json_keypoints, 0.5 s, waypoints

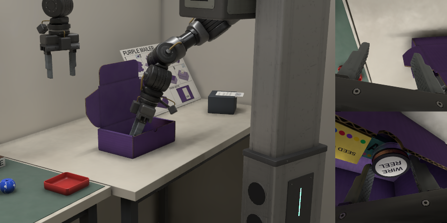R 367 171 44, 18 33 -93, -88 47 -1, 55. L 479 364 260, 0 0 -100, 0 -100 0, 65. Base. Camera -969 1044 540, 77 -58 -25, -60 -80 0
{"right": {"points": [345.5, 131.9, 155.5, 400.4, 153.5, 44.4, 334.1, 188.9, 44.0]}, "left": {"points": [479.2, 364.8, 379.7, 478.8, 322.0, 259.8, 478.8, 406.9, 259.5]}, "base": [0.0, 0.0, 0.000]}

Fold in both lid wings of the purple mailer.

{"right": {"points": [345.5, 132.1, 179.4, 404.4, 150.7, 68.1, 329.4, 191.1, 67.7]}, "left": {"points": [477.7, 371.8, 375.4, 482.6, 327.1, 258.0, 472.8, 401.2, 253.3]}, "base": [-0.4, 0.0, 0.000]}
